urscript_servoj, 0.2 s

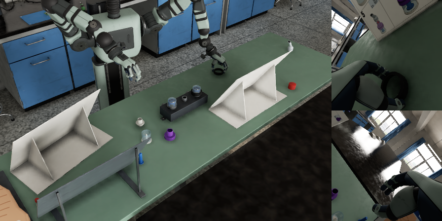R joints 160 25 30 112 18 0 -25, 555 -111 308, 31 12 -94, 88 35 33, 29, tips 12 18 104, 20 60 105, 5 60 105, -8 34 56. L joints 146 34 -50 126 -13 29 -7, 308 535 23, 1 0 -100, -64 -77 -1, 51, tips 13 -7 105, 20 -71 106, 5 -70 105, -8 -35 48. Torso joints 670. Base. Camera 1681 -562 1097, -69 37 -62, 47 88 0
servoj([2.7967, 0.4281, 0.5172, 1.9535, 0.3070, -0.0064, -0.4439]) # right
rq_move(163) # right
set_thumb([0.012, 0.018, 0.104]) # right
set_index([0.020, 0.060, 0.105]) # right
set_middle([0.005, 0.060, 0.105]) # right
set_ring([-0.008, 0.034, 0.056]) # right
servoj([2.5438, 0.5901, -0.8808, 2.1988, -0.2272, 0.5139, -0.1182]) # left
rq_move(92) # left
set_thumb([0.013, -0.007, 0.105]) # left
set_index([0.020, -0.071, 0.106]) # left
set_middle([0.005, -0.070, 0.105]) # left
set_ring([-0.008, -0.035, 0.048]) # left
set_torso([0.670])
set_base([0.000, 0.000, 0.0000])

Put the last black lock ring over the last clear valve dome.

set_thumb([0.012, 0.018, 0.105]) # right
servoj([2.5849, 0.5111, -0.8875, 2.2231, -0.2160, 0.4874, -0.0845]) # left
rq_move(139) # left
set_thumb([0.013, -0.021, 0.104]) # left
set_index([0.019, -0.063, 0.105]) # left
set_middle([0.005, -0.064, 0.104]) # left
set_ring([-0.008, -0.036, 0.047]) # left
